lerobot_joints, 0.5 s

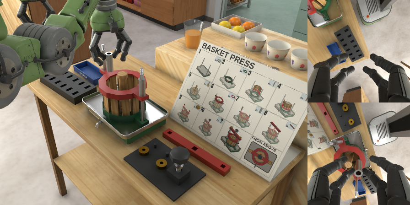R joints -31 -11 76 49 117 151 -13, 451 21 284, 0 0 -100, -94 33 0, 53, tips 18 -34 147, 18 34 147, -18 15 149, -18 -17 150. L joints 31 -31 90 56 64 -153 11, 396 387 289, 0 0 -100, -92 39 0, 53, tips 18 34 147, 18 -34 147, -18 -18 147, -18 19 147. Torso joints 820. Base. Camera -22 -709 728, 54 61 -58, 75 -66 1
{"right_j1.pos": -30.6, "right_j2.pos": -11.2, "right_j3.pos": 76.5, "right_j4.pos": 48.8, "right_j5.pos": 117.0, "right_j6.pos": 151.3, "right_j7.pos": -13.1, "right_grip.pos": 42, "right_thumb_x.pos": 18.3, "right_thumb_y.pos": -34.2, "right_thumb_z.pos": 146.7, "right_index_x.pos": 18.4, "right_index_y.pos": 34.4, "right_index_z.pos": 146.9, "right_middle_x.pos": -18.4, "right_middle_y.pos": 15.4, "right_middle_z.pos": 149.3, "right_ring_x.pos": -18.4, "right_ring_y.pos": -17.0, "right_ring_z.pos": 149.6, "left_j1.pos": 30.9, "left_j2.pos": -31.3, "left_j3.pos": 90.0, "left_j4.pos": 56.0, "left_j5.pos": 64.5, "left_j6.pos": -153.3, "left_j7.pos": 10.8, "left_grip.pos": 42, "left_thumb_x.pos": 18.5, "left_thumb_y.pos": 34.3, "left_thumb_z.pos": 146.7, "left_index_x.pos": 18.4, "left_index_y.pos": -34.3, "left_index_z.pos": 146.6, "left_middle_x.pos": -18.4, "left_middle_y.pos": -18.2, "left_middle_z.pos": 146.9, "left_ring_x.pos": -18.4, "left_ring_y.pos": 18.6, "left_ring_z.pos": 147.1, "t1.pos": 820.3, "forward.pos": 0.0, "left.pos": 0.0, "turn_left.pos": 0.0}

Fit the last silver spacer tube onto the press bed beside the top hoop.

{"right_j1.pos": -37.0, "right_j2.pos": 19.6, "right_j3.pos": 62.4, "right_j4.pos": 30.4, "right_j5.pos": 121.6, "right_j6.pos": 146.0, "right_j7.pos": -12.3, "right_grip.pos": 42, "right_thumb_x.pos": 18.3, "right_thumb_y.pos": -34.3, "right_thumb_z.pos": 146.7, "right_index_x.pos": 18.4, "right_index_y.pos": 34.5, "right_index_z.pos": 146.9, "right_middle_x.pos": -18.4, "right_middle_y.pos": 1.3, "right_middle_z.pos": 144.1, "right_ring_x.pos": -18.4, "right_ring_y.pos": -3.8, "right_ring_z.pos": 145.5, "left_j1.pos": 31.0, "left_j2.pos": -31.2, "left_j3.pos": 89.8, "left_j4.pos": 56.6, "left_j5.pos": 65.5, "left_j6.pos": -154.4, "left_j7.pos": 11.7, "left_grip.pos": 42, "left_thumb_x.pos": 18.5, "left_thumb_y.pos": 34.3, "left_thumb_z.pos": 146.6, "left_index_x.pos": 18.4, "left_index_y.pos": -34.9, "left_index_z.pos": 146.6, "left_middle_x.pos": -18.4, "left_middle_y.pos": -17.9, "left_middle_z.pos": 146.8, "left_ring_x.pos": -18.4, "left_ring_y.pos": 18.5, "left_ring_z.pos": 147.0, "t1.pos": 819.1, "forward.pos": 0.0, "left.pos": 0.1, "turn_left.pos": 0.0}
